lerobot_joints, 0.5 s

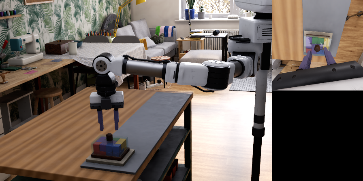R joints -64 94 84 76 -93 -98 79, 783 263 995, -1 0 -100, -100 3 1, 41. Torso joints 660. Base. Camera 687 1490 1466, 0 -96 -27, -100 2 -4
{"j1.pos": -64.0, "j2.pos": 94.4, "j3.pos": 83.6, "j4.pos": 76.1, "j5.pos": -93.0, "j6.pos": -97.6, "j7.pos": 79.2, "grip.pos": 37, "t1.pos": 659.5, "forward.pos": 0.0, "left.pos": 0.0, "turn_left.pos": 0.0}

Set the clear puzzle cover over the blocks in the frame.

{"j1.pos": -70.7, "j2.pos": 102.2, "j3.pos": 80.4, "j4.pos": 86.5, "j5.pos": -102.1, "j6.pos": -100.5, "j7.pos": 73.9, "grip.pos": 37, "t1.pos": 659.8, "forward.pos": -0.2, "left.pos": -0.1, "turn_left.pos": 0.0}
